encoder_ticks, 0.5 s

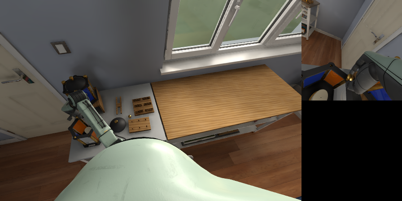R joints -33 25 88 18 -80 -28, 571 406 930, 0 0 -100, 46 89 0, 12, tips 19 34 149, 21 78 151, 8 53 85, -13 50 75. Torso joints 698. Base. Camera 101 -13 1667, 56 -10 -82, -18 -98 0
1678,2333,3051,2250,1134,1733,12,19,34,149,21,78,151,8,53,85,-13,50,75,698,0,0,2048

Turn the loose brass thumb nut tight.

1677,2333,3051,2249,1133,1733,1,1,43,149,38,71,150,8,53,85,-13,50,75,698,0,0,2048
